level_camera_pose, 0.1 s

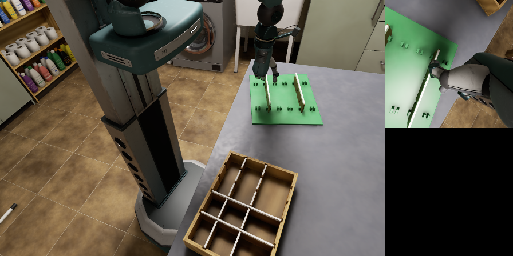R 207 549 753, 20 83 51, -42 55 -73, 0, tips 64 64 100, 21 54 126, 5 40 64. Base. Camera 671, -8 73 68, 99 11 0
R552637438520583551458555427000t500500500i500500500m500500500 B500500500

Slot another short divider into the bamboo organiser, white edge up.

R555642449511583555471555422000
